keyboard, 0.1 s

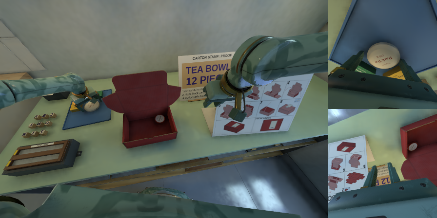R 174 302 264, -2 95 32, -99 1 -11, 30. L -450 517 442, -18 97 18, -69 1 -72, 101. Base. Head 6 52. Camera 541, 0 78 62, 100 0 0

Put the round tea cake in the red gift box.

L> x2
